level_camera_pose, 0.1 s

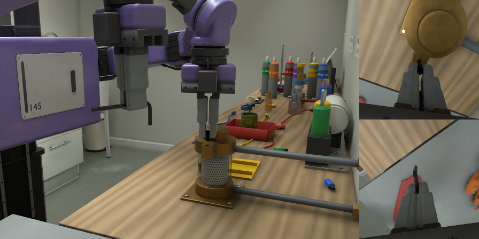R -63 83 486, 2 100 1, 69 -1 -73, 4. L 54 168 652, 0 100 0, 99 0 -15, 8. Base. Camera 323, 0 22 98, 100 0 0
R484521372502600501569499427004 L513542413500600500599500485008 B500500500

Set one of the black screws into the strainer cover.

R484521372502600501569499427000 L513544413500600500599500485000
